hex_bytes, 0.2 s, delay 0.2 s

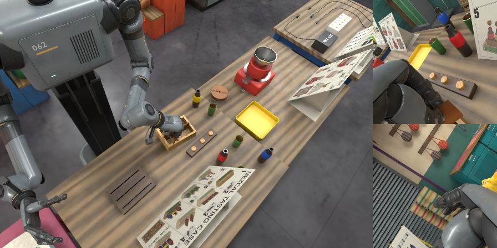R -328 761 107, 99 -14 3, 3 0 -100, 96, tips 17 -13 122, 29 106 123, 6 107 125, -18 107 121. L 15 843 447, 3 100 7, -97 4 -24, 0, tips 16 -39 123, 24 -53 125, 6 -52 124, -14 -42 56. Camera 979, 7 86 51, 100 -8 0

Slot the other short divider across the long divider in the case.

8008008008008008000008008008008008008008008008008008008007466D48507F97DB6B1FFF800800800800800800800800800800800800
